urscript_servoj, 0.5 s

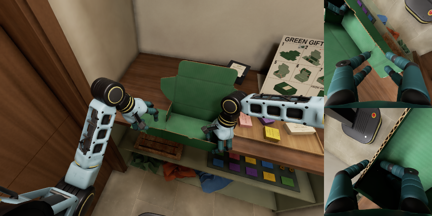R joints 93 33 -122 90 105 -65 23, 442 -152 848, -20 5 -98, 87 46 -16, 21, tips 19 -25 130, 19 12 125, -19 27 130, -19 -24 130. L joints 12 7 -9 123 29 -110 -25, 452 122 949, 28 -37 -89, -58 67 -46, 31, tips 19 24 131, 19 -23 131, -19 -23 131, -19 23 132. Torso joints 730. Base. Head 10 50. Camera 129 13 1426, 63 11 -77, 17 -99 0
servoj([1.6274, 0.5716, -2.1322, 1.5770, 1.8372, -1.1258, 0.4041]) # right
rq_move(207) # right
set_thumb([0.019, -0.025, 0.130]) # right
set_index([0.019, 0.012, 0.125]) # right
set_middle([-0.019, 0.027, 0.130]) # right
set_ring([-0.019, -0.024, 0.130]) # right
servoj([0.2085, 0.1154, -0.1596, 2.1439, 0.5026, -1.9117, -0.4366]) # left
rq_move(185) # left
set_thumb([0.019, 0.024, 0.131]) # left
set_index([0.019, -0.023, 0.131]) # left
set_middle([-0.019, -0.023, 0.131]) # left
set_ring([-0.019, 0.023, 0.132]) # left
set_torso([0.730])
set_base([0.000, 0.000, 0.0000])
set_head([0.1725, 0.8756])

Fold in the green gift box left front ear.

servoj([1.7597, 0.5959, -2.0559, 1.6388, 1.8876, -1.2768, 0.3104]) # right
rq_move(167) # right
set_thumb([0.018, -0.028, 0.131]) # right
set_index([0.019, 0.027, 0.131]) # right
set_middle([-0.019, 0.028, 0.131]) # right
set_ring([-0.019, -0.027, 0.131]) # right
servoj([0.2110, 0.1169, -0.1570, 2.1326, 0.5039, -1.9046, -0.4424]) # left
set_thumb([0.018, 0.024, 0.131]) # left
set_index([0.019, -0.023, 0.130]) # left
set_torso([0.731])
